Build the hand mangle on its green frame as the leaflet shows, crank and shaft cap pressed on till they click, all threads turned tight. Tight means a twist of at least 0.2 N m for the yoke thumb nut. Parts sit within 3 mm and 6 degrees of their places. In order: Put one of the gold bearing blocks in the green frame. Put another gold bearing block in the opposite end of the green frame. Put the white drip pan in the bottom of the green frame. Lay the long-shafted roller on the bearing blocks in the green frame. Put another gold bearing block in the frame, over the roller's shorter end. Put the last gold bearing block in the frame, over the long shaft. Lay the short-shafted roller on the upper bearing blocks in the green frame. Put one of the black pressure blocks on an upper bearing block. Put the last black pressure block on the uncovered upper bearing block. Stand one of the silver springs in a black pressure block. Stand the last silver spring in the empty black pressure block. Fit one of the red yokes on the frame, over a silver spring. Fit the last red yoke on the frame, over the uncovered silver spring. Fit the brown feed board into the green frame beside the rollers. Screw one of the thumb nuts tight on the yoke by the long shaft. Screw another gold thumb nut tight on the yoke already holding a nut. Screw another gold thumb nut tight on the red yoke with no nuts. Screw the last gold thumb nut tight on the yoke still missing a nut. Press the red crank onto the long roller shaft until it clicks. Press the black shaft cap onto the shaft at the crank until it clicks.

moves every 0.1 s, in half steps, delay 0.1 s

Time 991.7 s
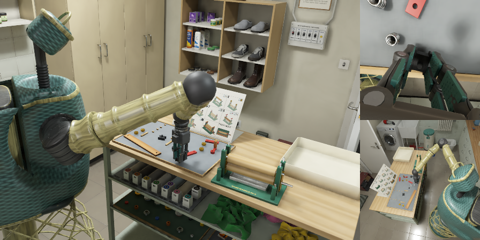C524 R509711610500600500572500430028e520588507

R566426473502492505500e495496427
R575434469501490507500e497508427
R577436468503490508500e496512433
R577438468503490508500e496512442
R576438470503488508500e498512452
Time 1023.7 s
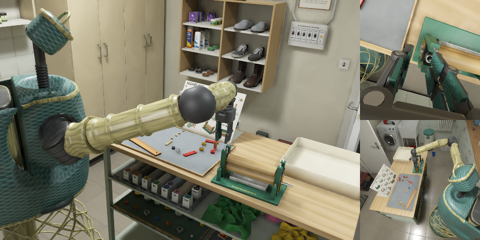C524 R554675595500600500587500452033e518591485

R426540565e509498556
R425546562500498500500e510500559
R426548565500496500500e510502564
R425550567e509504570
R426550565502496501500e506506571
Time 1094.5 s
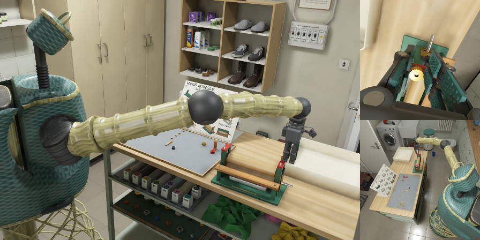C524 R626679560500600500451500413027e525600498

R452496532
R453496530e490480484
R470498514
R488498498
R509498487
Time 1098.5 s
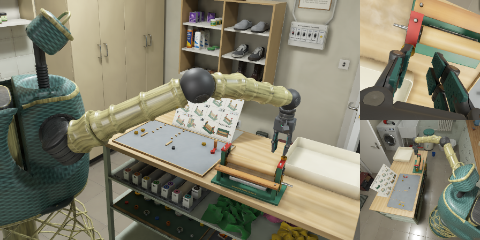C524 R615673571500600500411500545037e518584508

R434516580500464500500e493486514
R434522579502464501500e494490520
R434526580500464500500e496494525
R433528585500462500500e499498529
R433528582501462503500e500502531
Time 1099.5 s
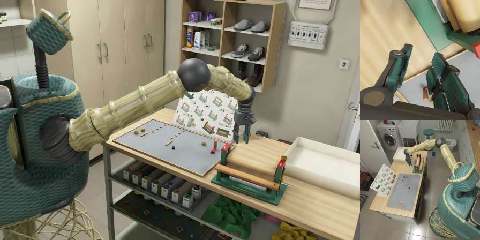C524 R579688615500600500403500477037e516582525

R434528579502462501500e500512547
R434530580500462500500e498514551
R433530582500462500500e497516553
R433528582500462500500e497518555
R436528580500464500500e497520555
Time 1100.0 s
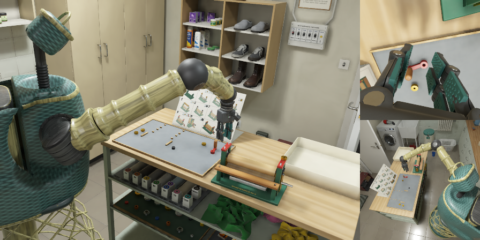C524 R561695637500600499417500444037e515586539

R435530581502464501500e495522558
R435530581502464501500e495524558
R435534577500466500500e494528560
R442538569500470500500
R460544547502480501500
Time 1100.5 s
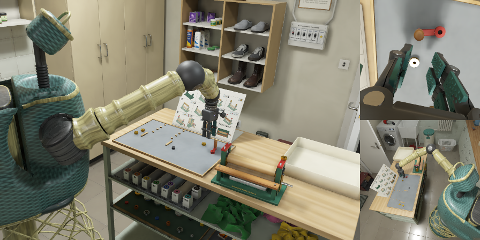C524 R545705658500600499439500421037e514593555

R481542524502490501500
R495526504
R500508500
hold
hold
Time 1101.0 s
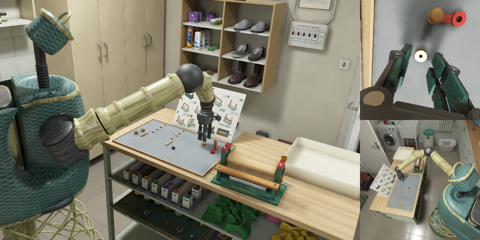C524 R542711661500600500442500418037e514596559

hold
hold
R501500498
hold
R503500499
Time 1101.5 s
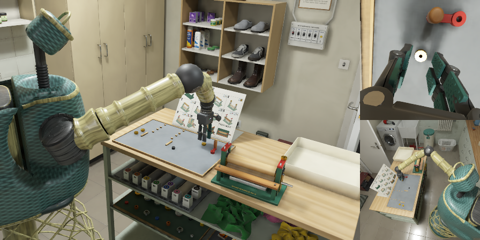C524 R542711661500600500442500418037e514596559

hold
hold
hold
R498518499
R498536499e506520505
R498542499e508526506
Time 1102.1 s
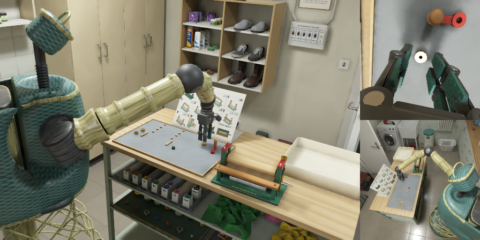C524 R542713660500600500442500418037e514598559

R500534500e506520505
R498518499e503510504
R498506499
hold
R500500500500500500476
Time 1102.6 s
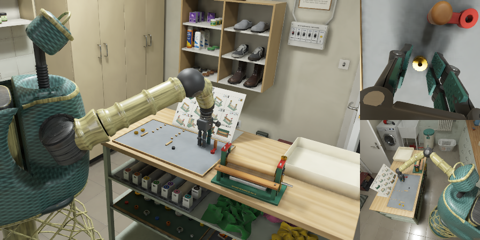C524 R542719660500600500442500418037e515601560

hold
hold
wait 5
R499498502
hold
hold
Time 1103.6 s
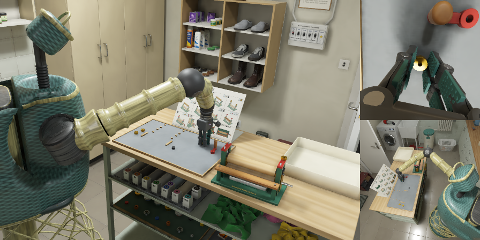C524 R542719661500600500442500418022e515601560

hold
R498474499
R501446498
R511422483500496500500e499462468
R523418465500490500500e504462448
R542436441500482500500e514474433
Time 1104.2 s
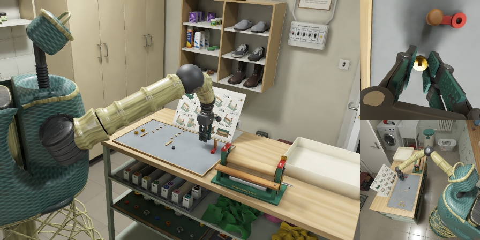C524 R544707658500600500444500417022e514593553

R555458425499474502500e522490423
R559470416499470502500e523496417
R560472414498468499500e520498418
R559472416498468499500e518500422
R558470418499468502500e515502424
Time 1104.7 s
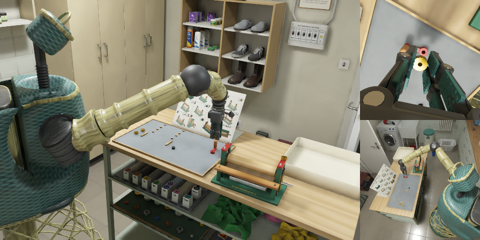C524 R559696637500600500467501405022e520591531

R559472416499470502500e512502425
R560472414498470499500e510504424
R560470414498470499500e509506426
R559470416500468500500e505508429
R558470418500468500500e503508434
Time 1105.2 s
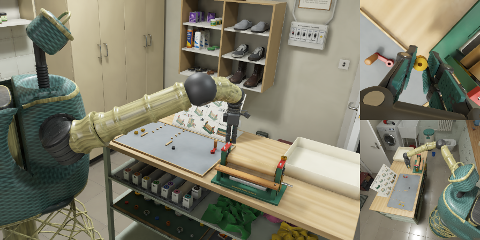C524 R575689614500600500496500400022e522593511

R558472418498468499500e503510438
R558472418498468499500e503510443
R558472418499470502500e502512445
R559470416499470502500e500512448
R559472416498468499500e498512452
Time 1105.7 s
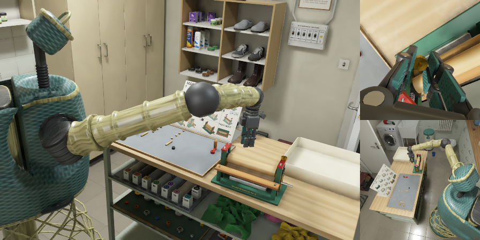C524 R591681591499600501525501403022e523596495

R557472417498468499500e497512453
R556470419500470500500e498512461
R558472418500470500500e499514463
R559474416498470499500e499516468
R558478418498470499500e500516473
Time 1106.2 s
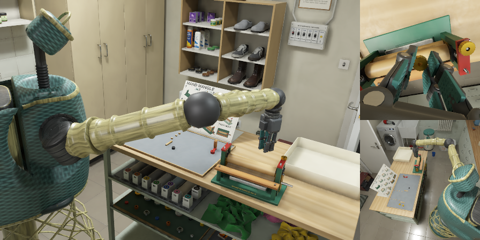C524 R607673568499600501552501415022e522600484

R553484424498472499500
R536496449498482499500
R518508473
R507512490498498499500
R505508496500498500500
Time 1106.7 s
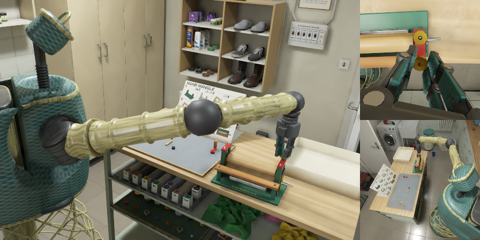C524 R618672553500600500566500425022e523603481

R502504496
hold
R498500499
hold
hold
hold
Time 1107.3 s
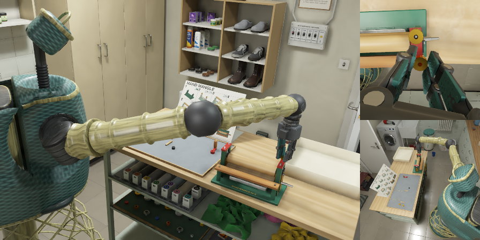C524 R618674552500600500566500425022e523603480

hold
hold
R496498503
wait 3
R490502493
R482508486
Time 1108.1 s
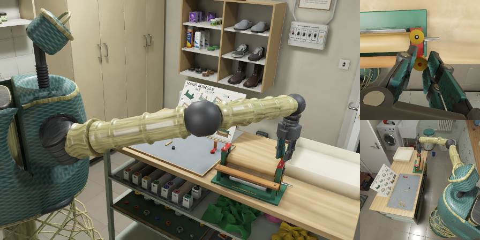C524 R618674552500600500566500425022e522603479

R483508489
R492506498
R499506502
R501508503
R500506500
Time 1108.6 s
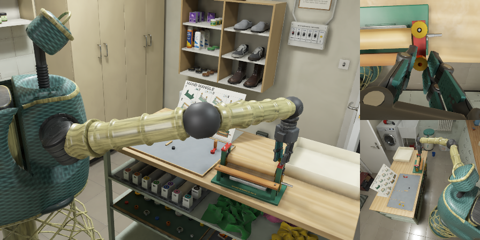C524 R616676551500600500566500425022e522603477

R497506501
hold
hold
hold
hold
R499504502
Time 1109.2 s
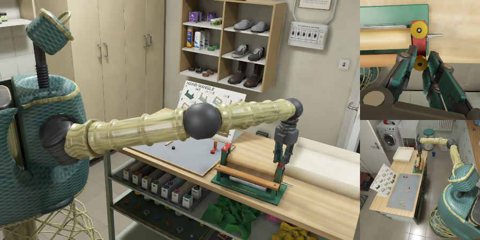C524 R616677551500600500566500425022e522604477

R499508502501508498500e503510495
R497506501501544498500e500502496
R497504501500582500500
R497504501500600500500
R499504502500604500500e495486509
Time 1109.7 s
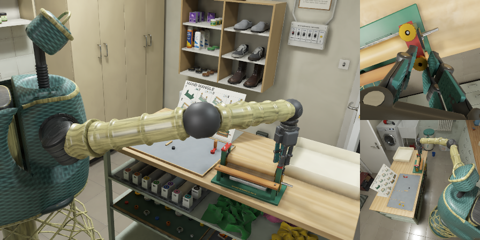C524 R616678550500600500522500402022e522602478

R499502502500606500500
R497504501500606500510e497484510
R497502501500574500505
R499502502500532500500
R501498498
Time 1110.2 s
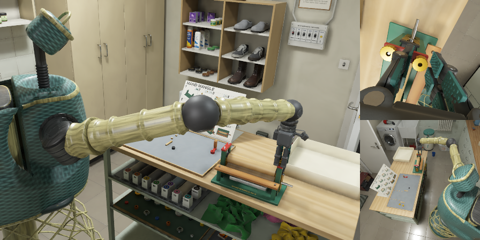C524 R616679551500600500451500413027e521599480

R504498493
R515498488
R529498483
R524500488
R509500500498502499500
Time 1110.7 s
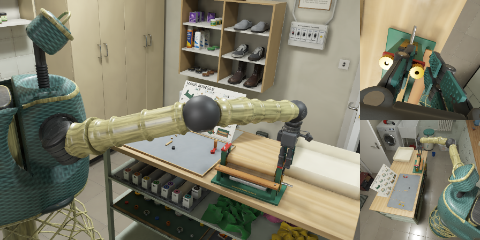C524 R620679548499600501451500413027e522600481

R485498517
R466496527e492490489
R455496531
R454498528
R468498515
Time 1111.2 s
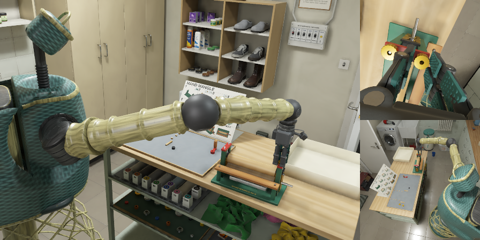C524 R613679553500600500450500413027e520597479

R487498500
R511498483
R532500474
R543500473
R543500473500500500500e512524511
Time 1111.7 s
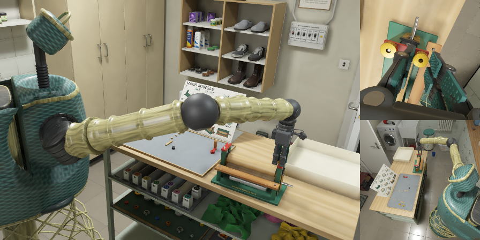C524 R617679550500600500451500413027e521598480

R531500484
R512500499
R485498515
R464496526
R455496531
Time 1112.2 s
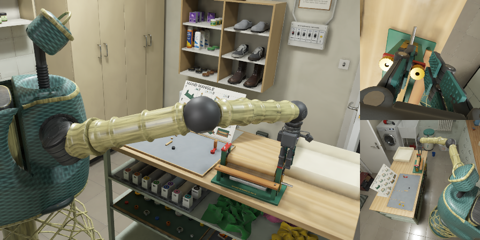C524 R617679550500600500451500413027e521599480

R454498528
R468500515
R488498498
R513498484
R533500476e508518502
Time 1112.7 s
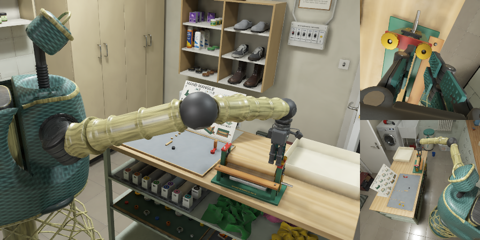C524 R612679552500600500451500413027e520597479

R543500473e512522508
R544500471e511520513
R531500484
R511500501
R485498515
